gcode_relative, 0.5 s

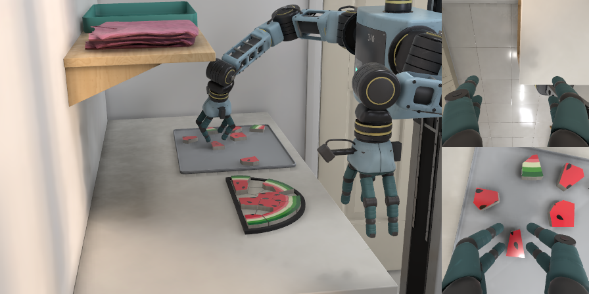R 452 -394 45, 8 -33 -94, -98 -22 0, 35, tips 19 -26 131, 19 26 131, -19 26 131, -19 -26 131. L 281 480 162, 0 0 -100, 0 -100 0, 112, tips 19 66 131, 19 -66 131, -19 -66 131, -19 66 131. Base. Camera 637 1389 602, -11 -94 -32, -99 12 -2

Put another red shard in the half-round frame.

T1 G91 G1 X0.5 Y-0.5 Z-12.9 A0.0 B0.0 C0.0 S35.8
